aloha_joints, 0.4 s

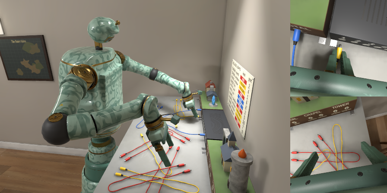R joints 54 74 -52 121 91 -92 73, 463 -361 173, 38 -1 -93, -2 -100 0, 110. L joints 62 38 -71 86 68 -79 71, 592 227 45, 42 -1 -91, -1 -100 0, 11. Torso joints 337. Base. Camera 516 -972 641, -20 91 -36, 98 20 -5
[1.086, 0.665, -1.245, 1.508, 1.181, -1.384, 1.248, 0.10, 0.944, 1.296, -0.901, 2.119, 1.582, -1.600, 1.272, 1.00, 0.337, 0.000, 0.000, 0.000]

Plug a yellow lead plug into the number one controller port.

[1.090, 0.658, -1.244, 1.495, 1.184, -1.381, 1.237, 0.00, 0.944, 1.296, -0.901, 2.119, 1.582, -1.599, 1.271, 1.00, 0.337, 0.000, 0.000, 0.000]
